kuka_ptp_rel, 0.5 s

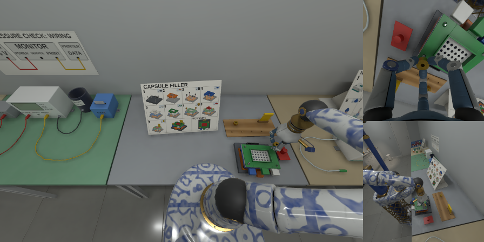R joints 108 51 79 120 -62 64 -84, 311 -305 128, -1 -6 -100, 6 100 -6, 21, tips 0 -20 146, 16 9 146, -16 8 146. Torso joints 586. Base. Head 0 55. Camera 12 151 750, 57 0 -82, 0 -100 0

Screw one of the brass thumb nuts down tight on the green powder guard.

PTP_REL {A1 0.16, A2 0.12, A3 0.26, A4 0.00, A5 -0.05, A6 0.23, A7 0.02}
GRIP(5.9)
SET_thumb({thumb_x 0.0, thumb_y 1.2, thumb_z -1.5})
SET_index({index_x 1.6, index_y -0.3, index_z 0.6})
SET_middle({middle_x -0.2, middle_y -0.7, middle_z -0.9})
